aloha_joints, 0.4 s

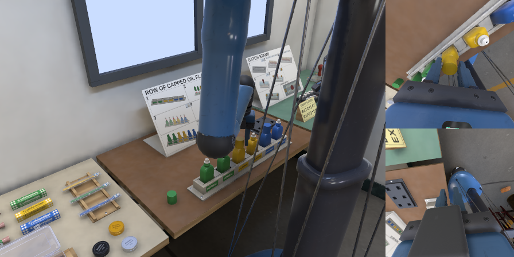R joints 35 -13 120 0 -107 32, 300 -370 147, 0 0 -100, -92 -40 0, 19. L joints -42 -20 122 0 -102 -167, 250 64 129, 0 0 -100, -48 -88 0, 40. Torso joints 831. Base. Camera -557 542 710, 82 -30 -49, -35 -94 -2
[-0.729, -0.351, 2.135, -0.001, -1.783, -2.913, 0.42, 0.611, -0.226, 2.092, -0.001, -1.869, 0.551, 0.20, 0.831, 0.000, 0.000, 0.000]

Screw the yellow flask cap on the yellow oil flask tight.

[-0.728, -0.351, 2.134, -0.001, -1.783, -2.787, 0.50, 0.611, -0.226, 2.092, -0.001, -1.869, 0.551, 0.20, 0.831, 0.000, 0.000, 0.000]
